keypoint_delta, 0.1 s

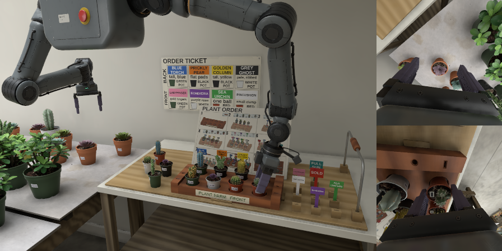R 238 492 942, -28 96 3, -10 0 -99, 56. L -488 295 1379, 0 100 0, -92 0 -40, 94. Base. Camera 567, -1 27 96, 100 3 0

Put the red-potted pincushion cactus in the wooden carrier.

R500502499499500496500500505 L500500500
